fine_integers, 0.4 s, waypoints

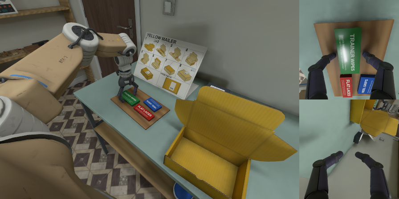R 407 -332 150, 53 75 -41, -6 51 86, 30, tips 0 -24 146, 0 23 146. L 456 516 24, 0 0 -100, 99 -10 0, 69, tips 0 43 146, 0 -42 147. Base. Head 40 42. Camera 89 53 527, 57 48 -67, 64 -77 0
40652,-33207,14954,3022,22577,13124,3044,0,-2363,14609,0,2341,14641,45579,51644,2369,-23297,-21075,-52,6893,0,4325,14596,0,-4227,14654,0,0,0,6972,7335

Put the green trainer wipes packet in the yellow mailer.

40643,-33224,14944,3022,22574,13132,3047,0,-2287,14587,0,2306,14649,45543,51674,2198,-23296,-21080,-75,5955,0,3896,14594,0,-3715,14625,19,-28,0,6953,7340
